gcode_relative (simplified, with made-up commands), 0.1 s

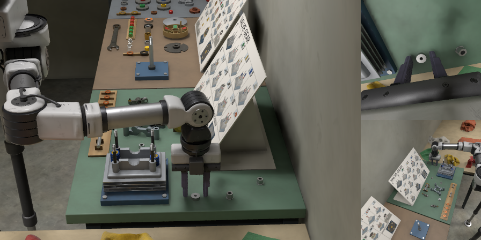R 673 -307 21, 0 0 -100, 100 1 0, 36. Base. Camera 626 -1435 890, 1 86 -51, 100 -2 -1

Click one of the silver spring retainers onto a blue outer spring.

G91 G1 X-0.1 Y-0.2 Z-0.7 A0.0 B0.0 C0.0 S0.4
